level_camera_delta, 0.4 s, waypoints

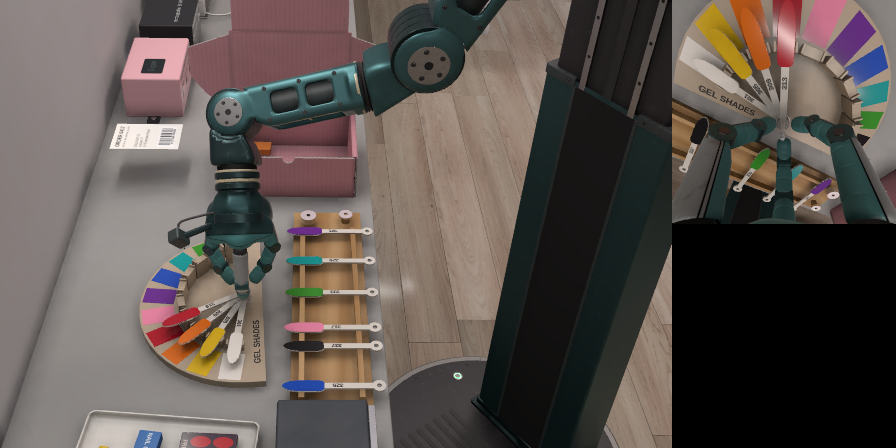R -111 842 889, 0 100 0, -8 0 100, 22, tips 0 -20 152, 16 10 153, -16 9 152. Base. Camera 897, 2 64 77, 100 -3 0

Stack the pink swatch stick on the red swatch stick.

R541462488494514517501t500501500i501501500m500501500 B500500500
